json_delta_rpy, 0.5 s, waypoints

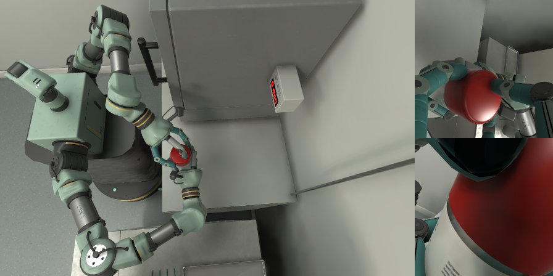R 474 -190 164, -7 100 -4, 100 7 -1, 17, tips 0 -30 144, 4 9 139, -7 8 139. L 466 -242 253, 56 -48 -67, 53 -42 74, 48, tips 0 18 142, 37 -10 145, -38 -13 146. Camera 520 -436 915, 4 35 -94, 100 -8 2

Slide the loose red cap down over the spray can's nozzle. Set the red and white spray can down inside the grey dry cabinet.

{"right": {"position": {"x": 0.0, "y": -0.7, "z": -1.5}, "rotation": {"roll": -0.9, "pitch": -0.1, "yaw": -0.2}, "grip": 0.03, "thumb": {"thumb_x": 0.0, "thumb_y": 11.5, "thumb_z": -2.4}, "index": {"index_x": 2.1, "index_y": -4.1, "index_z": 0.0}, "middle": {"middle_x": 0.0, "middle_y": -4.8, "middle_z": -0.6}}, "left": {"position": {"x": 0.0, "y": 0.0, "z": 4.0}, "rotation": {"roll": 0.1, "pitch": 0.3, "yaw": 0.0}, "grip": 0.24, "thumb": {"thumb_x": 0.0, "thumb_y": -1.0, "thumb_z": -0.3}, "index": {"index_x": -2.8, "index_y": 0.0, "index_z": -0.1}, "middle": {"middle_x": 3.1, "middle_y": 0.3, "middle_z": -0.4}}}
